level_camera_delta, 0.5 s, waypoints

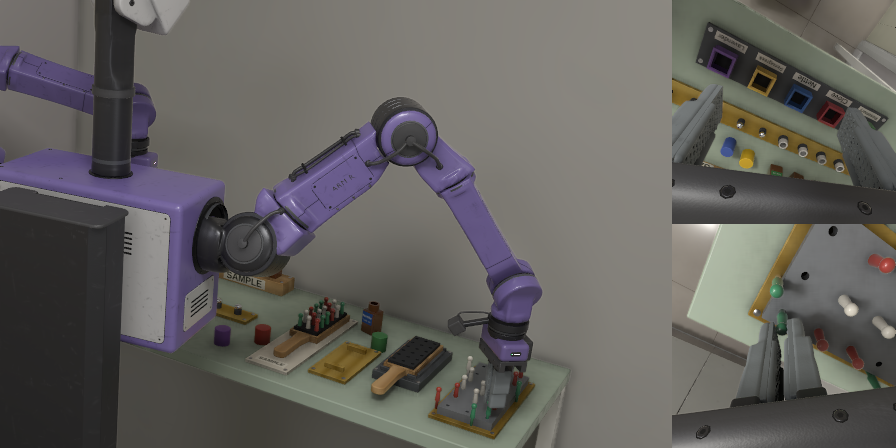R 356 786 1535, 0 100 0, -23 0 97, 9. L -343 615 1835, 0 100 0, -99 0 17, 94. Base. Camera 847, 3 31 95, 99 -10 0

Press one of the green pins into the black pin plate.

R458444545500500500492 L499500500 B500500500
